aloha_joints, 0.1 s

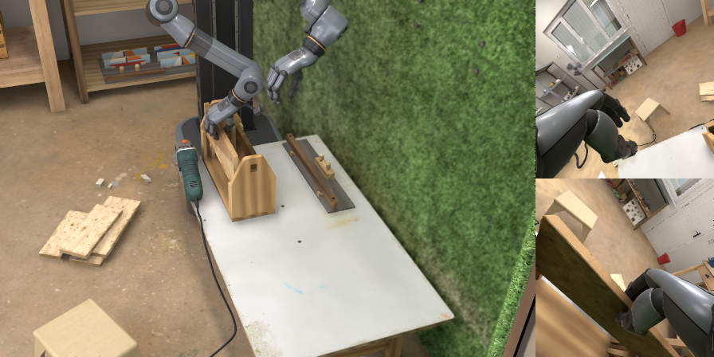R joints 34 15 -86 67 38 -97 152, 376 -110 523, -27 0 -96, 10 -99 -3, 10, tips 17 31 123, 24 57 124, 6 57 124, -14 58 120. L joints 61 23 -44 54 89 -60 -50, 700 7 835, 4 -14 -99, -26 95 -15, 36, tips 17 -20 124, 26 -73 125, 6 -73 125, -15 -74 121. Torso joints 607. Base. Camera 2218 -426 1711, -78 20 -59, 24 97 1
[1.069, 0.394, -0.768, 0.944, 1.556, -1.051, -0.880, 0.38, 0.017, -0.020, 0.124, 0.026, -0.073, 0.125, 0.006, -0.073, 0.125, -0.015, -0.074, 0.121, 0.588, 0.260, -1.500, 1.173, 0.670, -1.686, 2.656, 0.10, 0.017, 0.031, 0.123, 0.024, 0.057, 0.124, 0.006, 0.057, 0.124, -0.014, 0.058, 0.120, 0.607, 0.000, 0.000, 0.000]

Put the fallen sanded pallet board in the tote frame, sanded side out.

[1.070, 0.393, -0.768, 0.941, 1.557, -1.050, -0.882, 0.38, 0.017, -0.020, 0.124, 0.026, -0.072, 0.125, 0.006, -0.073, 0.124, -0.015, -0.074, 0.121, 0.585, 0.267, -1.493, 1.184, 0.670, -1.684, 2.660, 0.00, 0.021, 0.065, 0.108, 0.022, 0.036, 0.114, 0.006, 0.045, 0.118, -0.014, 0.055, 0.119, 0.607, 0.000, 0.000, 0.000]
